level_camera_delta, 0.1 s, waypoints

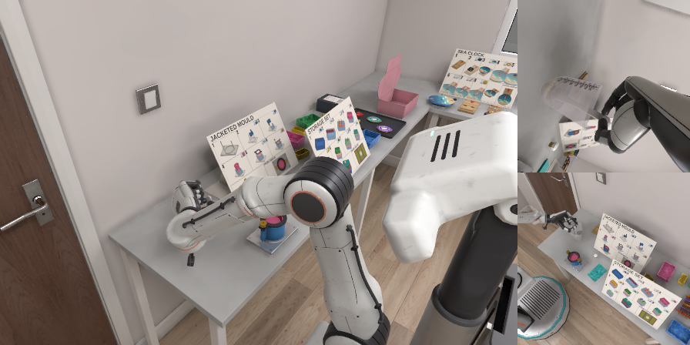R -157 732 923, 52 34 78, -83 0 55, 0, tips 24 50 155, 26 80 157, 9 64 89, -14 61 80, -32 60 72. Base. Camera 879, 0 56 83, 100 -1 0

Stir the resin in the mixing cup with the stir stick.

R477501515499502500499t500511495i502489494m500500500r500500500l500500500 B500500500
